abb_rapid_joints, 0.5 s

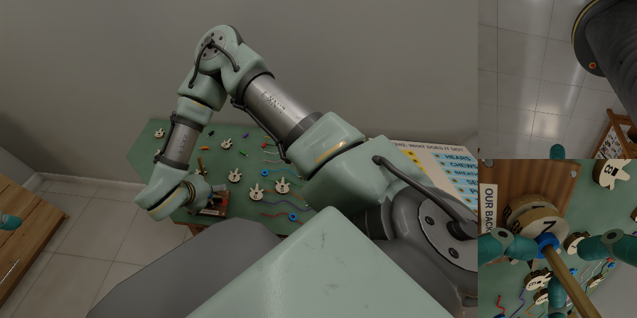R joints 100 6 -128 125 -140 108 -36, 394 -137 73, 31 -48 -82, 44 -69 57, 37, tips 0 -27 133, 23 14 133, -23 13 133. L joints 125 54 -94 126 -101 120 -58, 348 241 339, 0 0 -100, 0 -100 0, 142, tips 0 82 147, 71 -41 147, -71 -41 147. Torso joints 327. Base. Head -34 50. Camera 89 -42 597, 53 -36 -77, -56 -83 0
T_ROB_R: MoveAbsJ [99.9,6.1,-127.9,125.0,-140.5,108.4,-36.4], vmax, fine, tool0;
T_ROB_R: g_MoveTo 37.2;
T_ROB_R: Set_thumb [0.0,-26.7,132.6];
T_ROB_R: Set_index [22.9,13.5,132.8];
T_ROB_R: Set_middle [-23.0,13.2,132.7];
T_ROB_L: MoveAbsJ [124.7,54.0,-94.0,125.7,-100.7,120.4,-58.0], vmax, fine, tool0;
T_ROB_L: g_MoveTo 142.1;
T_ROB_L: Set_thumb [0.0,82.0,146.6];
T_ROB_L: Set_index [71.1,-41.0,146.5];
T_ROB_L: Set_middle [-71.1,-41.0,146.5];
Set_torso [327.4];
Set_base [0.0,0.0,0.0];
Set_head [-34.3,50.2];

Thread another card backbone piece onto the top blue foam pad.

T_ROB_R: MoveAbsJ [105.2,9.9,-108.6,129.5,-125.8,109.3,-40.4], vmax, fine, tool0;
T_ROB_R: g_MoveTo 37.4;
T_ROB_R: Set_thumb [0.0,-26.6,132.6];
T_ROB_R: Set_index [23.0,13.7,132.8];
T_ROB_R: Set_middle [-22.5,13.4,132.9];
T_ROB_L: MoveAbsJ [124.6,53.8,-93.9,125.7,-100.7,120.4,-57.9], vmax, fine, tool0;
Set_base [0.0,-0.1,0.0];
